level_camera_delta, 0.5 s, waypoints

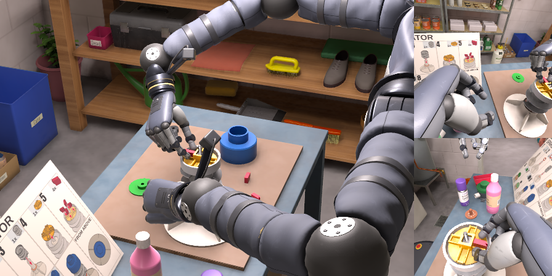R -69 837 1246, 54 80 -27, -44 -1 -90, 7, tips 15 31 124, 15 63 125, 7 43 71, -10 40 63, -22 39 56. L -79 779 999, 22 71 67, 95 0 -31, 12, tips 15 -28 124, 15 -66 126, 6 -44 74, -10 -40 66, -22 -39 59. Base. Camera 1040, -2 54 84, 100 4 0

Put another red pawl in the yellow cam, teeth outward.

R525445544495525490501t500500500i500499500m500500503r500500503l501500503 L534503620472514511501t500500500i500500499m500500500r500500500l500500500 B500500500
